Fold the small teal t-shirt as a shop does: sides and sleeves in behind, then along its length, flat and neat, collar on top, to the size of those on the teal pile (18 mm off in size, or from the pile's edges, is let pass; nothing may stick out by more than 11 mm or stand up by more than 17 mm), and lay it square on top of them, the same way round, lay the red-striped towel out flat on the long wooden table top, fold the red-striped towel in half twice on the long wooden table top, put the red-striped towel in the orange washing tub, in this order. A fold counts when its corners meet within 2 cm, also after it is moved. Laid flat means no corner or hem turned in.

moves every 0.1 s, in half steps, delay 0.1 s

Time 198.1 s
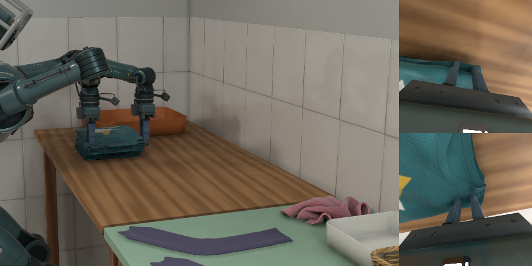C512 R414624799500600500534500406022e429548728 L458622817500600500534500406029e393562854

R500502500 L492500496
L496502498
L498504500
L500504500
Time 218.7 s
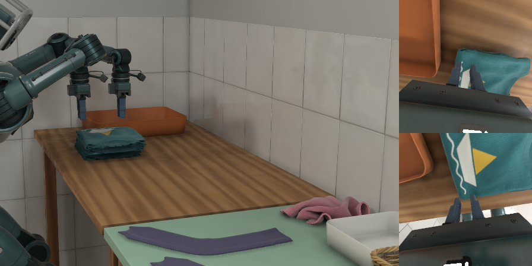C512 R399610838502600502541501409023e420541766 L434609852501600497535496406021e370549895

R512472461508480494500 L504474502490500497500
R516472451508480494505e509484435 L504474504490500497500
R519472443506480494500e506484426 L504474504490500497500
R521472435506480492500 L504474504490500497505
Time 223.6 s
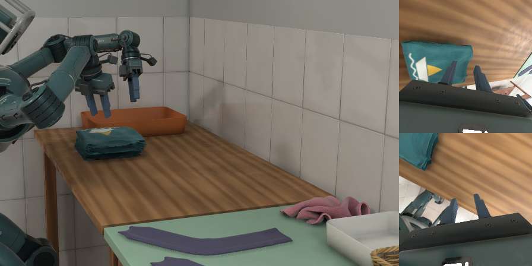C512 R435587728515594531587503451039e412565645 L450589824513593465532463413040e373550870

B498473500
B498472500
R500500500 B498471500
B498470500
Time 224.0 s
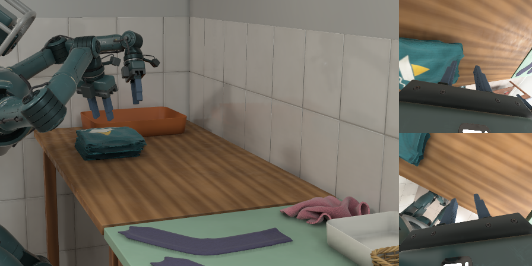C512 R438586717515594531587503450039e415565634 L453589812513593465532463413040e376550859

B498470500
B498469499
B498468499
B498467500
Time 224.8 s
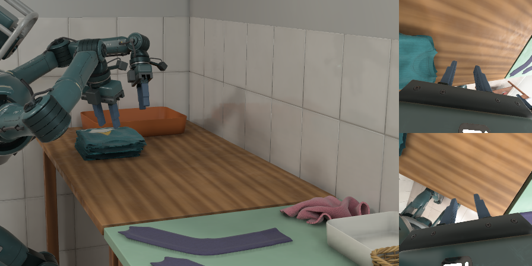C512 R446586690515594531587503450039e423565608 L461589786513593465532463413040e384550833

B498464500
B497463500
B497463500
B497462499
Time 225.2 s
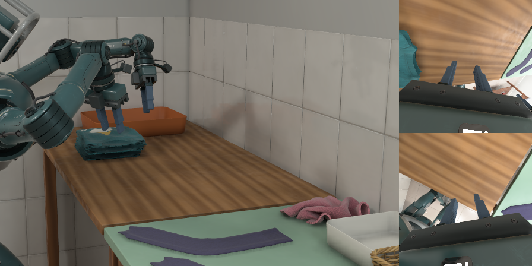C512 R450587675515594531587503450039e427565593 L466589771513593465531463413040e389550818

B498461500
B498461500
B498461500
B497460499
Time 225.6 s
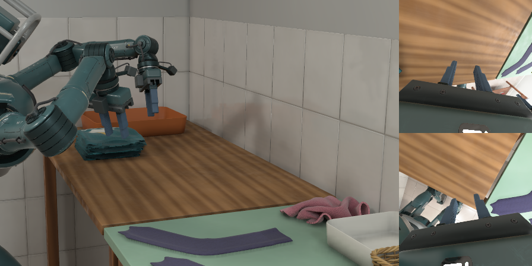C512 R455587660515594531587503450039e432565578 L471589755513593465531463413040e394550803

B497459499
B497460499
B498459500
B498459500
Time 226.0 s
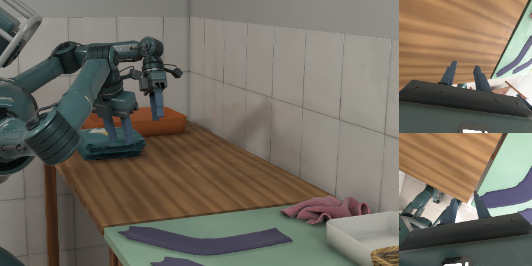C512 R460587643515594531586503450039e437565561 L476589739513593465531463413040e399550786

B498459500
B497458499
B497458499
B497458500
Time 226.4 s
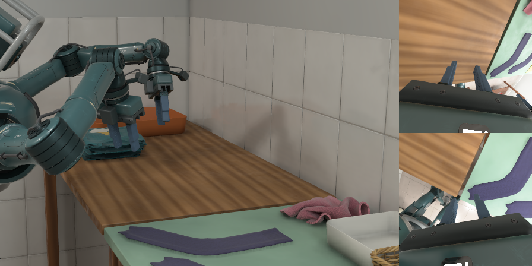C512 R465587626515594531586503450039e442565544 L481589722512593465531463413040e404550770

B497458500
B497457500
L500500500 B497457499
B498457499
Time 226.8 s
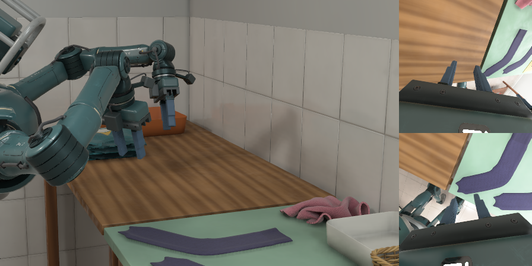C512 R470587609515594531586503450039e447565527 L486589704512593465531463413040e409550752

B498458500
B497457500
B497457500
B497457499
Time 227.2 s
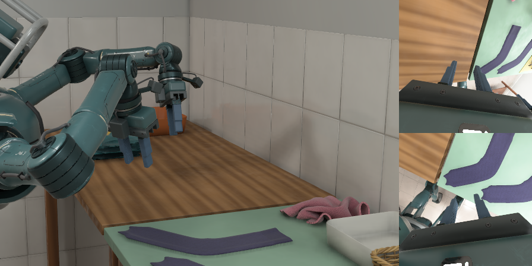C512 R475587591515594531586503450039e452565509 L491589687512593465531463413040e415550735

B498457499
B497457499
B497458500
B497457500
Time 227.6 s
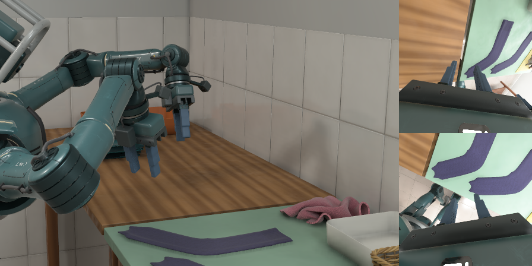C512 R481587573515594531586503449039e457565492 L497589669512593465531463412040e420551717

B498457500
B498457499
B497458499
B497458500
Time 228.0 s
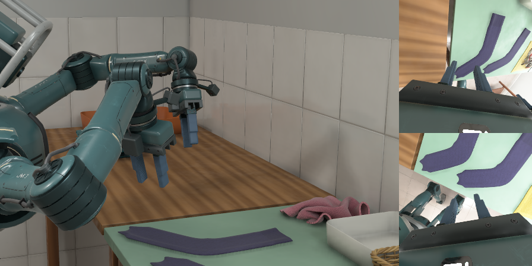C512 R486587556515594531586503449039e462565474 L502589652512593465531463412040e425550700

B497459500
B498459500
B497459499
B497459500
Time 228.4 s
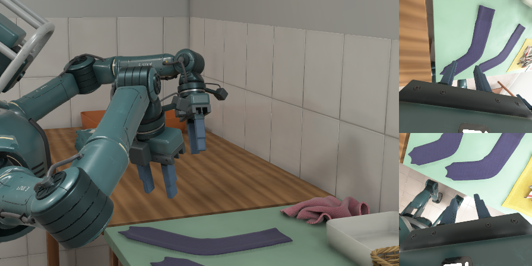C512 R491586539515594530586503449039e467565457 L507589635512593465531463412040e430550683

B497459500
B498460500
B498461499
B498461499
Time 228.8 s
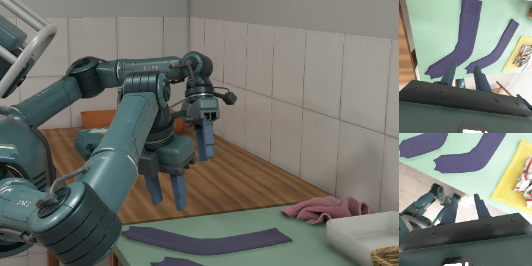C512 R495587522515594531586503449039e471565441 L512589618512593465531463412040e435550666

B497461499
B497462500
B498462500
B498463500
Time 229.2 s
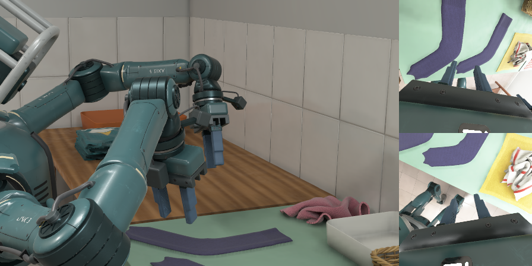C512 R500587507515594530586503449039e476565425 L516589602512593465530463412040e440550650

B498463499
B497464500
B498465500
B498466500
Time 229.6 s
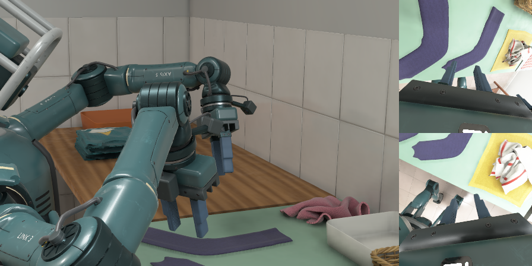C512 R504587492515594530586503449039e480565410 L521589587512593465530463412040e444550635

B498467499
B498467499
B498468500
B498468500
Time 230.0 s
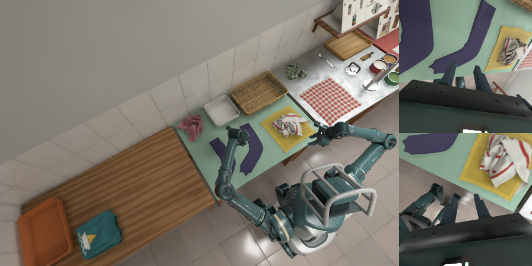C564 R639801371468594511539503592039e723779358 L542803375533593517583463541040e504765293

B498469500
B498470499
B498471500
B498472500
